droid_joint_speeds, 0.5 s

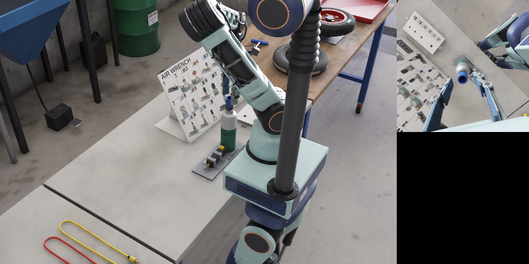R joints -47 36 -99 134 42 60 44, 282 -177 1083, 0 0 -100, -85 53 0, 58. Torso joints 447. Base. Camera -408 1020 2029, 44 -64 -63, -83 -56 -1

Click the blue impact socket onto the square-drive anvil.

[0.14, -0.13, -0.24, -0.16, -0.26, 0.16, -0.13, 0.42, 0.000, 0.000, 0.000, 0.000]
